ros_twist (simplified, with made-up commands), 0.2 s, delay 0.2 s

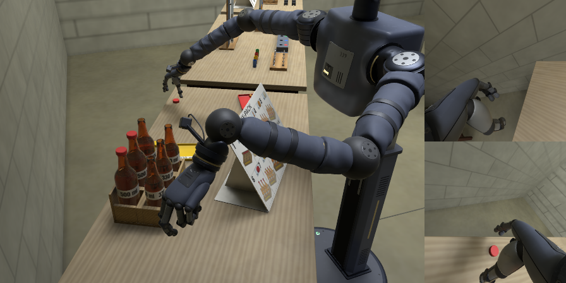R 474 -736 76, 0 0 -100, 46 -89 0, 92, tips 15 -7 124, 24 100 126, 6 100 125, -10 40 66, -22 39 60. L 726 362 313, 0 0 -100, -93 -37 0, 44, tips 15 -17 125, 24 -76 126, 7 -77 125, -10 -40 66, -21 -39 59. Base. Camera 862 958 903, -27 -79 -54, -94 34 -2

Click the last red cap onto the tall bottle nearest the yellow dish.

right_twist: {linear: {x: -0.024, y: -0.046, z: -0.022}, angular: {x: 0.00, y: 0.01, z: -0.08}}
right_gripper: {position: 0.092}
right_thumb: {thumb_x: 0.000, thumb_y: 0.000, thumb_z: 0.000}
right_index: {index_x: 0.000, index_y: 0.000, index_z: 0.000}
right_middle: {middle_x: 0.000, middle_y: 0.000, middle_z: 0.000}
right_ring: {ring_x: 0.000, ring_y: 0.000, ring_z: 0.000}
right_little: {little_x: 0.000, little_y: 0.000, little_z: 0.000}
left_twist: {linear: {x: 0.000, y: 0.000, z: 0.000}, angular: {x: 0.00, y: 0.00, z: 0.00}}
left_gripper: {position: 0.044}
left_thumb: {thumb_x: 0.000, thumb_y: 0.000, thumb_z: 0.000}
left_index: {index_x: 0.000, index_y: 0.000, index_z: 0.000}
left_middle: {middle_x: 0.000, middle_y: 0.000, middle_z: 0.000}
left_ring: {ring_x: 0.000, ring_y: 0.000, ring_z: 0.000}
left_little: {little_x: 0.000, little_y: 0.000, little_z: 0.000}
cmd_vel: {linear: {x: 0.000, y: 0.000}, angular: {z: 0.00}}
